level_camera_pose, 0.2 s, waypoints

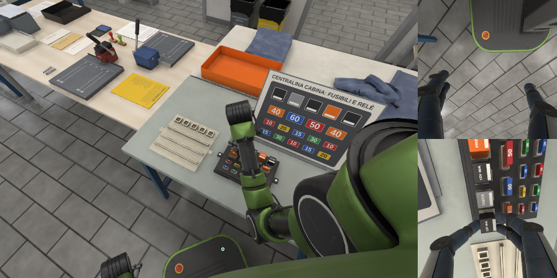R 119 688 447, -5 100 -8, -48 -10 -87, 22, tips 0 -18 144, 12 20 146, -12 21 146. L -272 936 -69, -4 100 3, 24 4 -97, 126, tips 0 75 145, 12 -74 147, -12 -74 147. Base. Head -21 56. Camera 1566, 0 83 56, 100 0 0
R530672362495600492452490413022t500500500i500500500m500500500 L432734233496600503524504403126t500500500i500500500m500500500 B500500500 E500500

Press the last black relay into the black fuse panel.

R530672362495600492452490413007t500525488i500477491m500478491
